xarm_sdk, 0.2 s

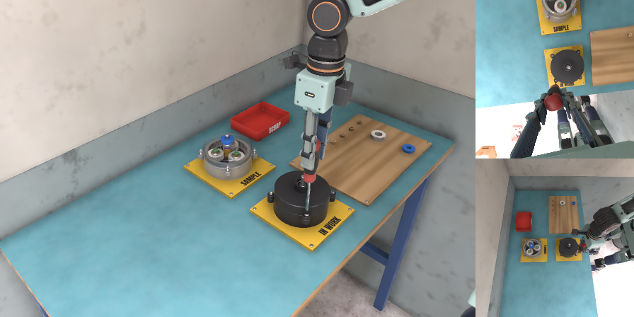R 442 142 1093, 1 0 -100, 14 -99 0, 32. Base. Camera 83 720 1583, 56 -57 -60, -72 -70 -1
arm.set_servo_cartesian([441.9, 142.3, 1092.7, -179.9, -0.3, 7.9])
arm.set_gripper_position(197)
base.move(0.0, 0.0, 0.0)

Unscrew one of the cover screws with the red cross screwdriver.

arm.set_servo_cartesian([440.1, 141.2, 1091.7, -179.9, -0.3, 36.3])
arm.set_gripper_position(1)
